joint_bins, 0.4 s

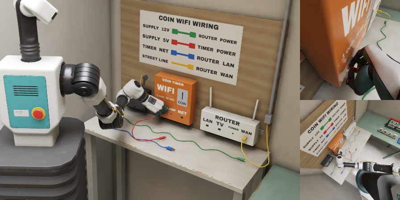R joints 33 12 57 -36 -81 125, 557 -478 65, 45 -24 -86, -46 -89 0, 0, tips 14 38 105, 18 59 108, 7 45 63, -10 43 56, -22 41 51. Torso joints 429. Base. Camera -1283 -401 969, 91 -1 -41, 0 -100 2

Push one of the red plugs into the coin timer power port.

123 129 135 129 126 127 0 126 122 134 126 134 135 128 128 128 128 128 128 128 128 128 128 128 128 128
